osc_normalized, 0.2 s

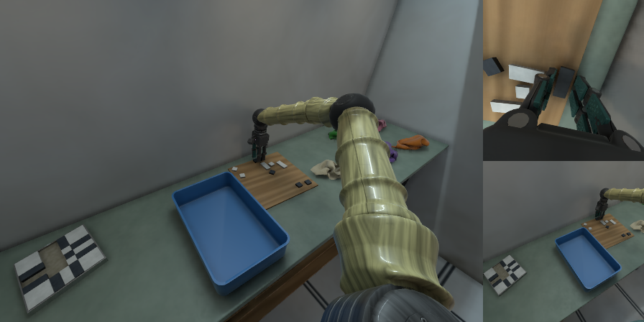R 842 -664 39, 1 0 -100, 99 -12 1, 36. Base. Camera 122 -51 707, 66 -46 -60, -57 -82 0

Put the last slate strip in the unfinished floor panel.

[-0.003, -0.001, -0.035, 0.000, 0.000, 0.000, 0.36, 0.000, 0.000, 0.000]
